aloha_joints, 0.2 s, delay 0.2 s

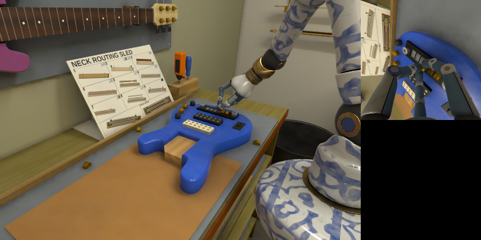R joints 40 26 -9 121 77 38 76, 478 -248 93, 62 15 -77, -78 20 -59, 9, tips 0 -6 142, 15 2 146, -16 5 147. Torso joints 592. Base. Camera 139 558 459, 49 -75 -45, -83 -56 3
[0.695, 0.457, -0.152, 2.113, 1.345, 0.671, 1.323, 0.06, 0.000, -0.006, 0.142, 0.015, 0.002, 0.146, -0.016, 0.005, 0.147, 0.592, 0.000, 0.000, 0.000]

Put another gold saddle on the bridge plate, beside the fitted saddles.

[0.704, 0.470, -0.150, 2.117, 1.358, 0.675, 1.298, 0.00, 0.000, -0.006, 0.142, 0.002, 0.001, 0.141, -0.003, 0.001, 0.140, 0.592, 0.000, 0.000, 0.000]
